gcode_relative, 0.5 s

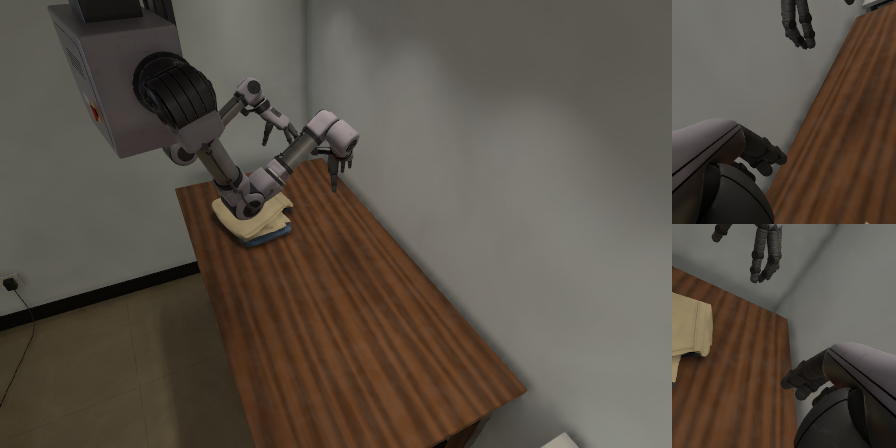R 492 -152 314, -2 -3 -100, 60 80 -4, 96, tips 16 -12 123, 26 106 124, 5 106 125, -16 106 122, -40 102 103. L 488 169 297, 1 -1 -100, -64 77 -1, 96, tips 16 12 123, 26 -106 124, 5 -106 125, -16 -107 122, -40 -102 103. Base. Camera -198 -970 1015, 50 58 -64, 78 -63 4

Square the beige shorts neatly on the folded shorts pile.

T2 G91 G1 X0.0 Y0.0 Z0.0 A0.0 B0.0 C0.0 S95.8
M100 (base) 30.1 -23.5 0.0
